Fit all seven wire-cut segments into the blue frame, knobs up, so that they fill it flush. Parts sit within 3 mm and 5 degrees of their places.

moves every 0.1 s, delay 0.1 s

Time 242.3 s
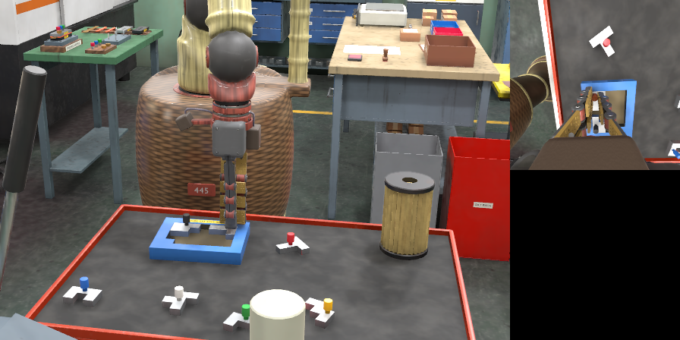C521 R490628534500600500487500401010e484469588

hold
hold
hold
R499497501
R500492501
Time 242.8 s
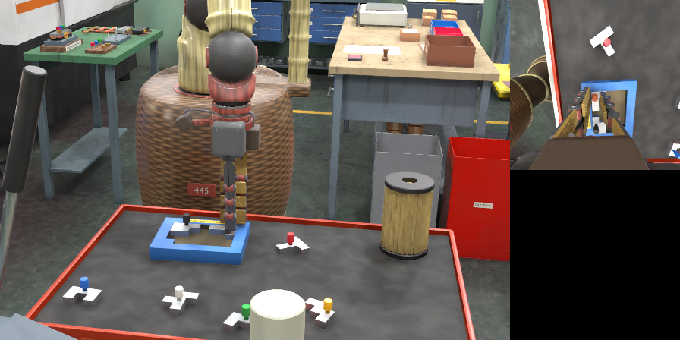C521 R490628534500600500487500401019e484469588

R500487501500500500513
R502483497
R505482491500502500500
R513485477500505500500
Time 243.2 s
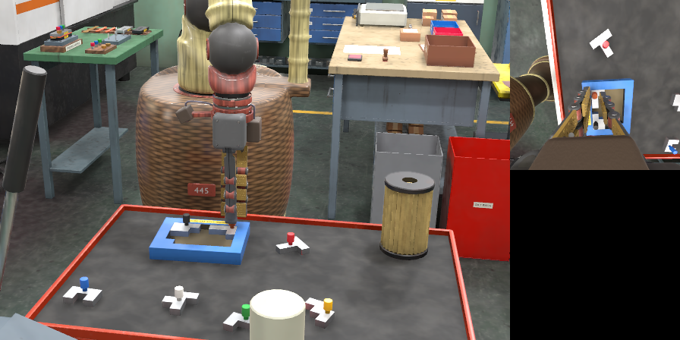C521 R490624533500600500487500401019e484467591

R520489463500507499500
R525494453500508499500
R527497449500510500500
R528498448500510500500
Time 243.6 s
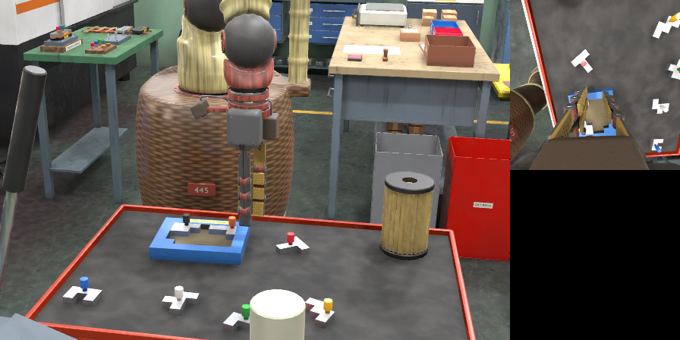C521 R499620519500600500477500403032e487470585

R528497448499510499500
R528497448498510499500
R528498449499510500500
R527499450499510500500
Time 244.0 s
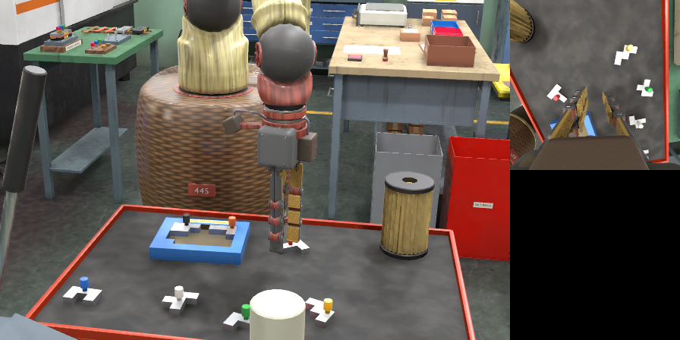C521 R511619495500600501463501407032e494480573

R526502453499509499500
R520505461498507499500
R515508471498505499500
R508508484499503499500
